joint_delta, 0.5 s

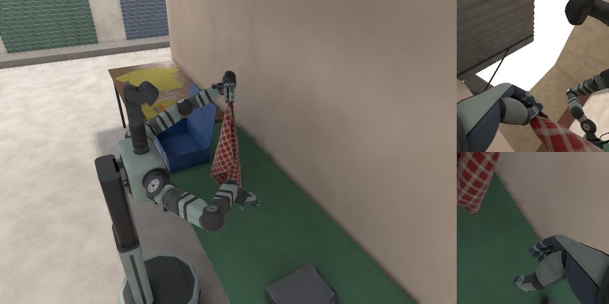R joints 126 70 49 129 47 25 -51, 466 -270 248, 8 1 -100, 98 17 8, 49, tips 13 9 105, 18 71 106, 3 70 105, -11 71 102. L joints 109 12 101 31 -34 -97 -32, 495 21 680, -33 -69 -65, 27 59 -76, 0, tips 12 -44 101, 20 -44 104, 3 -48 105, -11 -42 102. Torso joints 838. Base. Camera -94 -1123 1330, 37 71 -59, 89 -45 2

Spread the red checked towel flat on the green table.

R500500500500500500500501t500500500i500500500m500500500r500499500 L500500501500501499500500t504483490i497512494m501508496r500500500 B500500500
